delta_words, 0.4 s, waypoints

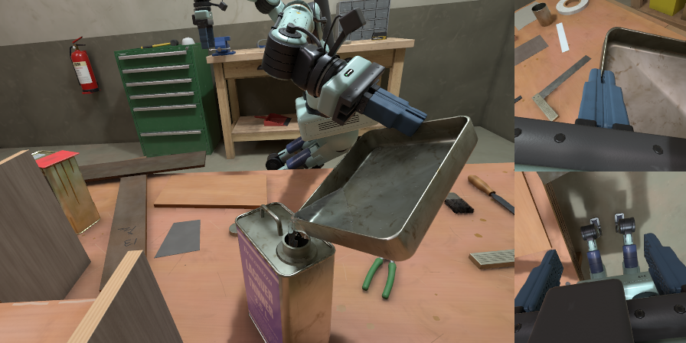R -207 34 1268, 0 100 0, 9 0 100, 94. L 202 129 371, 72 41 -56, -69 34 -64, 2. Camera 520, -4 45 89, 100 8 0

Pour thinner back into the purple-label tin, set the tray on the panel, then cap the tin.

R right 0 L left 6 up 8 away 1 tipnear 1 tipright 3 close 2
